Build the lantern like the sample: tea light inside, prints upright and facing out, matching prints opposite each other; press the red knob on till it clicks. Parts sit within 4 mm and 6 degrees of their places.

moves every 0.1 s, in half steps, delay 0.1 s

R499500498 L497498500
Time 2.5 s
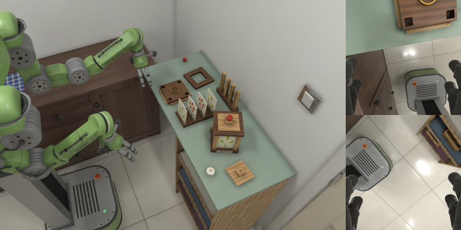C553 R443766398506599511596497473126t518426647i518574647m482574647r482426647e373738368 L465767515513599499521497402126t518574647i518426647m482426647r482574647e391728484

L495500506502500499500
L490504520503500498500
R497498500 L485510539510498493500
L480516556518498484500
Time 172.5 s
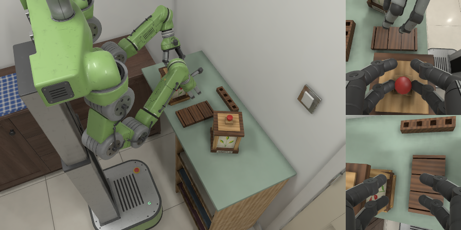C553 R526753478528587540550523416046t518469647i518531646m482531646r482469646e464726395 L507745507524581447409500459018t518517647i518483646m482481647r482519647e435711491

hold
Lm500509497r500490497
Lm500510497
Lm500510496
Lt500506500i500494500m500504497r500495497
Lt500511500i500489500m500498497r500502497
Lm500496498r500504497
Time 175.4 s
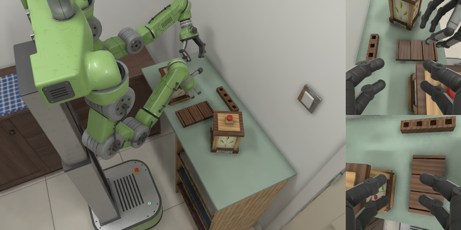C553 R526753478529587540550523416046t518469647i518531646m482531646r482469646e464726395 L530736516526575440409500460055t518535647i518464646m482465647r482535647e454703505

L496494511
L491488522
L485482537
L481478545
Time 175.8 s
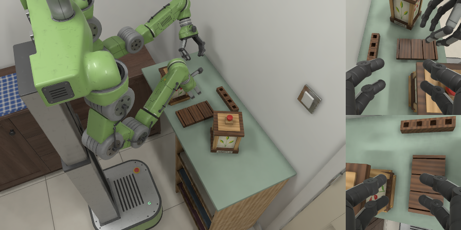C553 R526753478528587540550523416046t518469647i518531646m482531646r482469646e464726395 L530735518527575440409500459055t518535647i518464646m482465647r482535647e454702507

Re501502502 L478474550e502456529
L479474549
L482478539
L488486527
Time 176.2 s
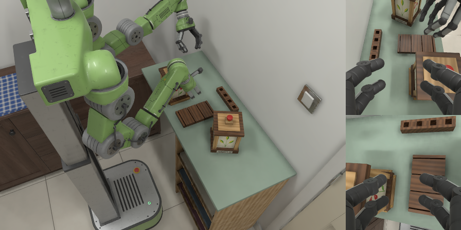C553 R526753478529587541550523416046t518469647i518531646m482531646r482469646e464726395 L526730528527575440409500459055t518535647i518464646m482465647r482535647e454694512

L493490513
hold
hold
hold
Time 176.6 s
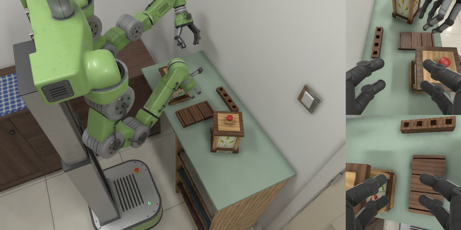C553 R526753478528587540550523416046t518469647i518531646m482531646r482469646e464726395 L524729532527575440409500459055t518535647i518464646m482465647r482535647e454691514

hold
hold
hold
hold
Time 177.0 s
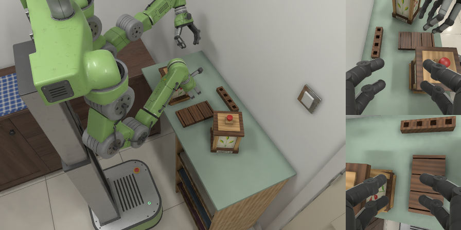C553 R526753478528587540550523416046t518469647i518531646m482531646r482469646e464726395 L524729532527575440409500459055t518535647i518464646m482465647r482535647e454691514

hold
hold
hold
hold
